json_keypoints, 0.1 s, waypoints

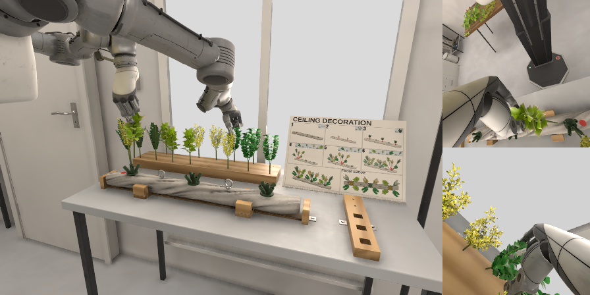R 846 -282 129, 2 -25 -97, 100 7 0, 51, tips 11 5 134, 16 97 136, 6 47 80, -11 43 71. L 405 -102 267, 46 9 -88, 80 39 45, 12, tips 15 -28 134, 17 -65 136, 7 -48 69, -11 -46 61. Base. Camera -230 -679 397, 88 38 -27, 39 -92 0
{"right": {"points": [843.7, -251.3, 244.9, 810.4, -284.2, 128.9, 881.0, -279.5, 128.9], "thumb": [11.2, 5.2, 133.9], "index": [16.2, 97.0, 135.6], "middle": [6.2, 47.2, 79.9], "ring": [-10.7, 43.4, 71.2]}, "left": {"points": [349.8, -112.0, 372.8, 417.6, -95.5, 273.8, 392.1, -107.9, 259.5], "thumb": [14.9, -28.5, 134.1], "index": [16.8, -64.9, 135.5], "middle": [7.5, -47.9, 68.6], "ring": [-10.9, -45.6, 60.7]}, "base": [0.0, 0.0, 0.000]}

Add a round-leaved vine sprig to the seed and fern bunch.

{"right": {"points": [844.0, -250.7, 245.2, 810.6, -283.8, 129.2, 881.3, -279.0, 129.2], "thumb": [11.4, 5.5, 133.9], "index": [16.2, 97.2, 135.6], "ring": [-10.7, 43.4, 70.4]}, "left": {"points": [352.5, -102.1, 347.0, 415.2, -88.1, 245.2, 399.2, -95.9, 236.1], "thumb": [14.8, -36.7, 132.8], "index": [17.9, -57.4, 133.4], "middle": [7.4, -47.9, 68.5], "ring": [-10.9, -44.8, 61.6]}, "base": [0.2, 0.5, 0.000]}
